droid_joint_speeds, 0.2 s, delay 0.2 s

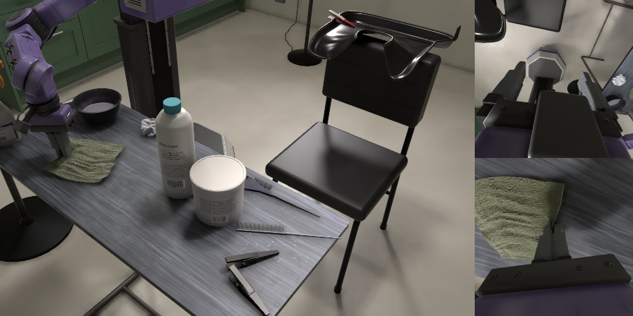R joints 135 125 54 95 33 113 -3, 289 -646 761, 7 5 -100, -84 -53 -9, 5. L joints 141 -7 41 64 10 -98 70, 529 -17 1045, 0 0 -100, 0 -100 0, 94. Torso joints 653. Camera 1165 -1053 1430, -48 61 -62, 78 62 1

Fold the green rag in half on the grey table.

[0.22, -0.44, -0.31, -0.11, 0.10, 0.06, 0.30, 0.95, -0.01, -0.01, 0.00, -0.02, 0.00, -0.01, 0.01, 0.00, 0.000]
